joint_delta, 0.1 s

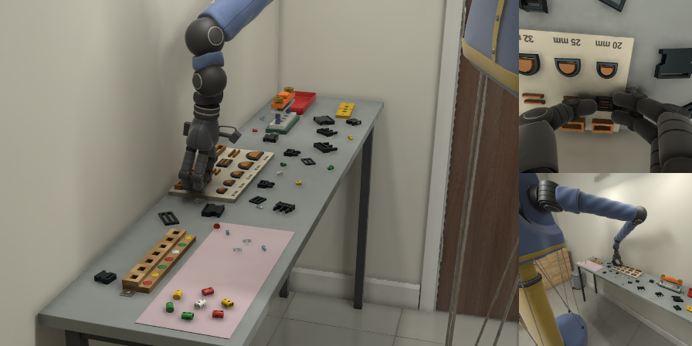R joints 70 59 -106 99 -55 -20 56, 671 -458 17, 11 -4 -99, 34 94 0, 22, tips 0 -24 159, 15 20 160, -15 20 160. Torso joints 880. Base. Camera 648 1338 722, -6 -93 -35, -100 6 1

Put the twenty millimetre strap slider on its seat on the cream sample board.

R500500500500500500500504t500497500i500502500m500502500 B500500500
